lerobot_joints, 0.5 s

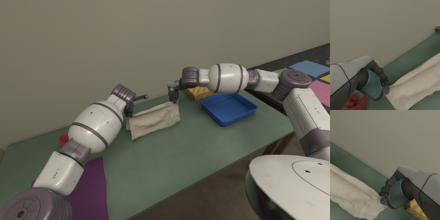R joints 137 50 -94 101 60 -73 66, 869 -235 185, 8 -1 -100, 98 -17 8, 0, tips 21 48 154, 33 63 155, 6 63 155. L joints 132 32 -88 88 64 -68 51, 919 43 186, 7 -1 -100, -98 17 -7, 0, tips 22 -50 152, 31 -67 155, 6 -63 152. Torso joints 282. Base. Camera 241 233 773, 64 -41 -65, -57 -82 -5
{"right_j1.pos": 136.5, "right_j2.pos": 49.9, "right_j3.pos": -93.5, "right_j4.pos": 101.0, "right_j5.pos": 60.2, "right_j6.pos": -73.5, "right_j7.pos": 65.7, "right_grip.pos": 0, "right_thumb_x.pos": 21.0, "right_thumb_y.pos": 48.0, "right_thumb_z.pos": 153.8, "right_index_x.pos": 33.4, "right_index_y.pos": 62.5, "right_index_z.pos": 154.9, "right_middle_x.pos": 6.0, "right_middle_y.pos": 62.5, "right_middle_z.pos": 155.3, "left_j1.pos": 132.1, "left_j2.pos": 31.8, "left_j3.pos": -87.8, "left_j4.pos": 88.1, "left_j5.pos": 63.7, "left_j6.pos": -68.2, "left_j7.pos": 51.4, "left_grip.pos": 0, "left_thumb_x.pos": 22.4, "left_thumb_y.pos": -49.7, "left_thumb_z.pos": 152.0, "left_index_x.pos": 30.9, "left_index_y.pos": -67.0, "left_index_z.pos": 154.5, "left_middle_x.pos": 6.0, "left_middle_y.pos": -63.2, "left_middle_z.pos": 152.2, "t1.pos": 281.8, "forward.pos": 0.0, "left.pos": 0.0, "turn_left.pos": 0.0}

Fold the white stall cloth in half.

{"right_j1.pos": 134.3, "right_j2.pos": 53.4, "right_j3.pos": -94.1, "right_j4.pos": 110.7, "right_j5.pos": 51.8, "right_j6.pos": -74.2, "right_j7.pos": 73.2, "right_grip.pos": 0, "right_thumb_x.pos": 24.7, "right_thumb_y.pos": 74.4, "right_thumb_z.pos": 143.2, "right_index_x.pos": 29.0, "right_index_y.pos": 46.0, "right_index_z.pos": 147.6, "right_middle_x.pos": 6.9, "right_middle_y.pos": 53.1, "right_middle_z.pos": 150.7, "left_j1.pos": 129.7, "left_j2.pos": 36.8, "left_j3.pos": -88.5, "left_j4.pos": 99.1, "left_j5.pos": 55.5, "left_j6.pos": -66.8, "left_j7.pos": 59.5, "left_grip.pos": 0, "left_thumb_x.pos": 24.2, "left_thumb_y.pos": -69.6, "left_thumb_z.pos": 144.1, "left_index_x.pos": 29.0, "left_index_y.pos": -51.8, "left_index_z.pos": 148.2, "left_middle_x.pos": 6.2, "left_middle_y.pos": -60.7, "left_middle_z.pos": 151.1, "t1.pos": 281.7, "forward.pos": 0.1, "left.pos": -0.2, "turn_left.pos": 0.0}
